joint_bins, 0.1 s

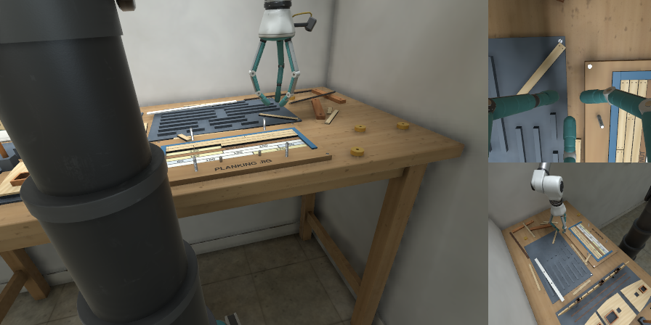R joints 47 77 -78 112 -113 64 76, 346 -350 891, 3 0 -100, -80 61 -2, 29, tips 0 -21 200, 18 10 199, -18 10 199. Torso joints 529. Base. Camera -240 -78 1070, 84 -25 -49, -32 -95 -6

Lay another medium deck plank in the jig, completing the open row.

128 123 128 119 129 129 130 42 128 128 128 128 128 128 128 128 128 128 128 128 128
